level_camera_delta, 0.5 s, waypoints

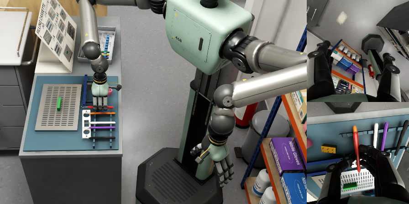R -156 1411 1282, 0 99 -13, 5 -13 -99, 6, tips 0 -13 144, 23 11 146, 0 11 146, -23 11 146. L 264 1136 780, 0 100 0, -68 0 74, 126, tips 0 76 145, 23 -74 147, 0 -74 147, -23 -74 147. Base. Camera 1487, 5 73 68, 100 -6 0

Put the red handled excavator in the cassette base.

R478501696501503499494t500510496i500496498m500495498r500495498 L500500501500500500500 B500500500
